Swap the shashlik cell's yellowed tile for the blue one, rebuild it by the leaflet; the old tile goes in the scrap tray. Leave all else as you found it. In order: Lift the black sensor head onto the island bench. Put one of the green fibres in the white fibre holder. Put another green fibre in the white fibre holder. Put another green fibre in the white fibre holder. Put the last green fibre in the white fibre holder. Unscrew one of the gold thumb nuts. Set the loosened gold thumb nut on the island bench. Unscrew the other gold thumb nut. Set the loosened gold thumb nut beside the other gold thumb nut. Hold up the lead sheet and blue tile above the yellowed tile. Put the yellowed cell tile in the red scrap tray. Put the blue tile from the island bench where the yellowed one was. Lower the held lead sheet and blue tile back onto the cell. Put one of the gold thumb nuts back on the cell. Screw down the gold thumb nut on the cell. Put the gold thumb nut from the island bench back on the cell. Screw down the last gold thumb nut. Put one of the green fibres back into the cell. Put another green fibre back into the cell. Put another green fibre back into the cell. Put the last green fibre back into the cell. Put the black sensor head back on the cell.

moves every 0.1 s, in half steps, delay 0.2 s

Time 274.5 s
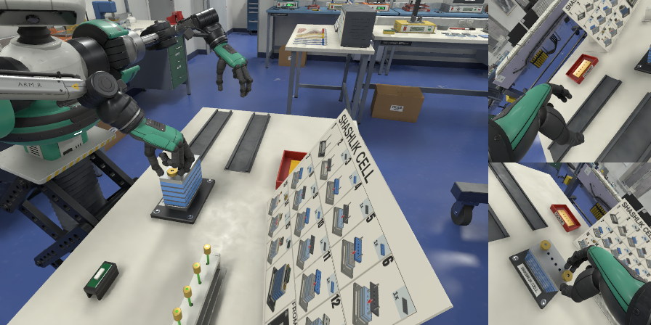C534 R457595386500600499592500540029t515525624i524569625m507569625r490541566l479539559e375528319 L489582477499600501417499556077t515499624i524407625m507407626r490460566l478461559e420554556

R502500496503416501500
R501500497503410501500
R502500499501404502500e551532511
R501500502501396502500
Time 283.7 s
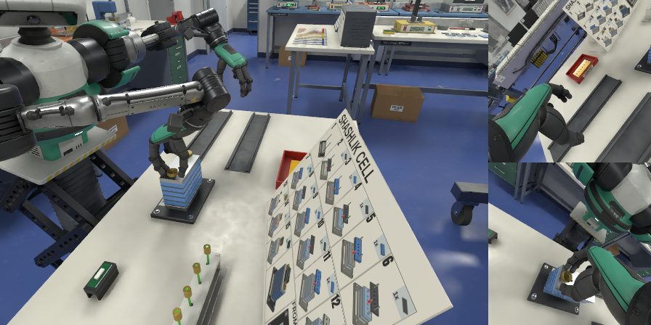C534 R458596386501600501407500537024t515527625i523566626m506567626r490540566l479539560e411544338 L490582477499600501417499556077t515499624i524407625m507407626r490460566l478461559e420554556

R498500501500506500500t500501500i500494500m500499500
R500500500500508500500t500504499i500499500m500498499
R502500499500518500500t501509498i500499499m500496498r500500499l500500499
R500500500500534500500t501513496i499497498m500494497r500500497l500500497
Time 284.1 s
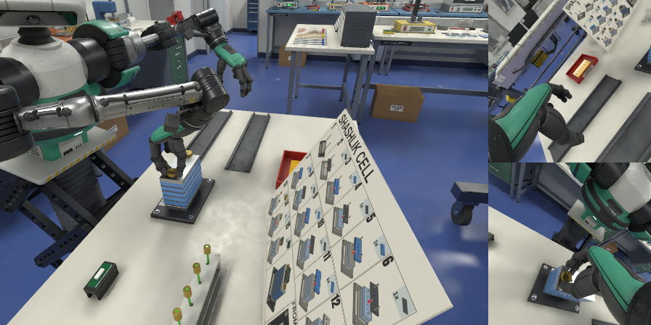C534 R458596386501600501409500541019t515529625i524562626m506563626r490540566l479539560e411545338 L489582477499600501417499556077t515499624i524407625m507407626r490460566l478461559e420554556

R499500498500564500500t501510497l501500497e465500463
R499500498500590500500r500500497
R499500498500604500500i499496499r500500497l501501498e430496440
R497500499502608499500t501510497i499495498l500500498
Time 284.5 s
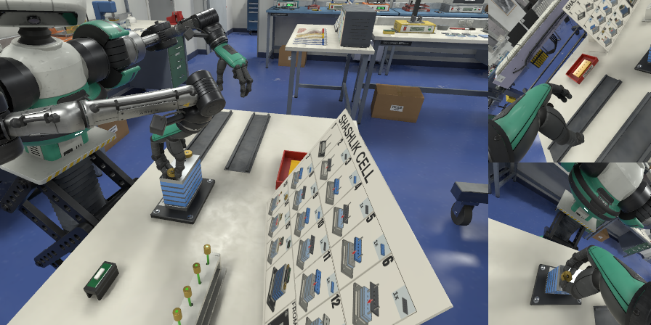C534 R458596386501600500428500569017t515531624i524563625m506564626r490540563l479539557e404545331 L490582477499600501417499556077t515499624i524407625m507407626r490460566l478461559e420554556

R497498499502610499500t502512497m500493498r500500497l500500498e415486446
R499498498502610499500r500500497l500500498
R499500498500608500500l500501498
R498500501502606499500i499494499m499492497r500501498l500501498e427468477 Le500502500
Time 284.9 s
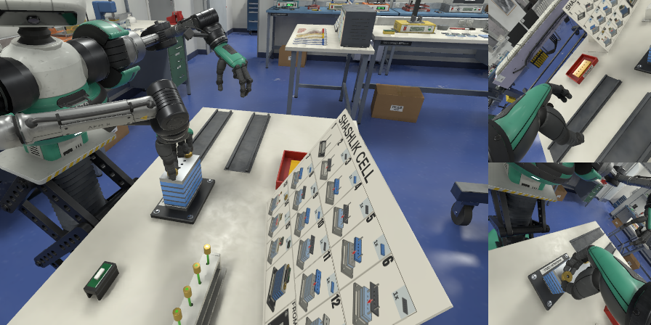C534 R458596385500600500497500600017t515531624i524562625m507564626r490540560l479540554e388542320 L489582477499600501417499556077t515499624i524407625m507407626r490460566l478461559e420554556

R498498501501598497500
R498498501501590497500e460444504
R498500501500584500500r499501499l500501499
R498500501500580500500e494462513
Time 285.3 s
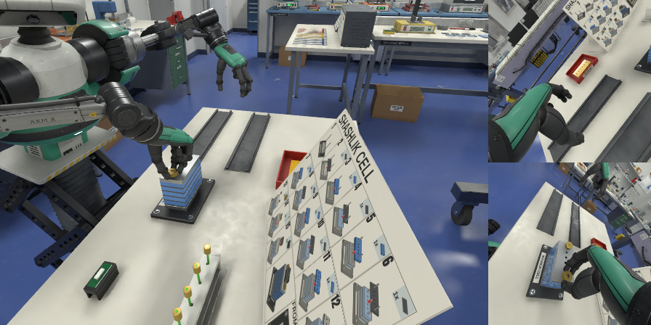C534 R458596385501600500564499577017t515531624i524562625m506563626r491541557l479541552e376534317 L489582477499600501417499556077t515499624i524407625m507407626r490460566l478461559e420554556

R499500503500580500500e508494505
R498500504498588501500r500502499e530508507
R499500503498598501500
R499500503497606499500
